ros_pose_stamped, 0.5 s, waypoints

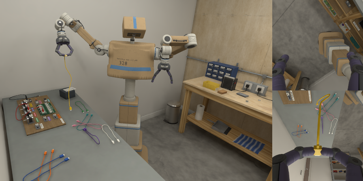R 348 -457 525, 39 28 -88, -58 82 0, 10, tips 0 -14 129, 0 13 130. L 314 262 377, 0 0 -100, 0 -100 0, 126, tips 0 75 146, 0 -74 147. Base. Camera 1596 95 814, -92 -2 -38, -5 100 6
right_pose: {position: {x: 0.3481, y: -0.4571, z: 0.5249}, orientation: {x: -0.294, y: 0.924, z: 0.075, w: 0.234}}
right_gripper: {position: 0.0104}
right_thumb: {thumb_x: 0.0000, thumb_y: -0.0136, thumb_z: 0.1292}
right_index: {index_x: 0.0000, index_y: 0.0133, index_z: 0.1301}
left_pose: {position: {x: 0.3137, y: 0.2623, z: 0.3774}, orientation: {x: -1.000, y: -0.001, z: 0.002, w: 0.000}}
left_gripper: {position: 0.1261}
left_thumb: {thumb_x: 0.0000, thumb_y: 0.0746, thumb_z: 0.1460}
left_index: {index_x: 0.0000, index_y: -0.0740, index_z: 0.1466}
base: {forward: 0.0000, left: 0.0000, turn_left: 0.000}

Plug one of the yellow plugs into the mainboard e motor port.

right_pose: {position: {x: 0.3478, y: -0.4572, z: 0.5249}, orientation: {x: -0.294, y: 0.924, z: 0.074, w: 0.234}}
right_gripper: {position: 0.0000}
right_thumb: {thumb_x: 0.0000, thumb_y: 0.0005, thumb_z: 0.1201}
right_index: {index_x: 0.0000, index_y: -0.0112, index_z: 0.1128}
left_pose: {position: {x: 0.3133, y: 0.2621, z: 0.3775}, orientation: {x: -1.000, y: -0.001, z: 0.001, w: 0.000}}
base: {forward: -0.0181, left: -0.0258, turn_left: -0.232}
